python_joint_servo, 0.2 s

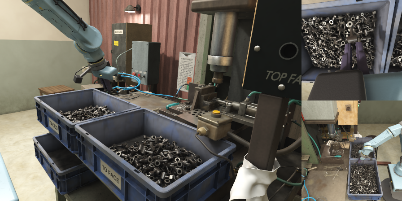R joints 14 14 24 113 -19 35 -3, 549 59 200, 40 7 -91, 16 -99 -1, 8. Torso joints 403. Base. Camera 126 -665 396, 65 70 -29, 74 -67 4
arm.servo_j([0.242, 0.247, 0.417, 1.973, -0.325, 0.609, -0.048])
arm.gripper.move(0.008)
torso.move(0.403)
base.move(0.000, 0.000, 0.000)

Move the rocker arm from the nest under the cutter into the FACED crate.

arm.servo_j([0.129, 0.264, 0.368, 2.074, -0.382, 0.479, 0.132])
arm.gripper.move(0.000)
